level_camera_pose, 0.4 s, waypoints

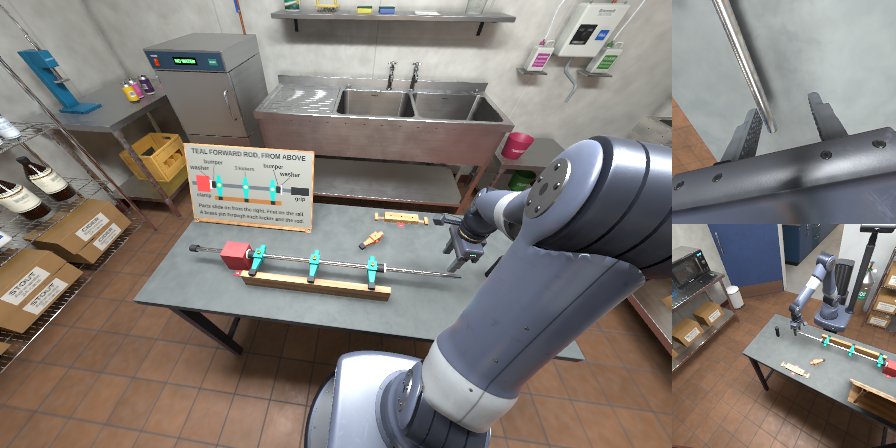R 338 567 367, -5 100 1, 13 -1 99, 54. Base. Head 8 48. Camera 1526, 0 74 67, 100 0 0
R585642342495600501513499599054 B500500500 E500500

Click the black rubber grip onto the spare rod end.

R608644344541591495512500599054
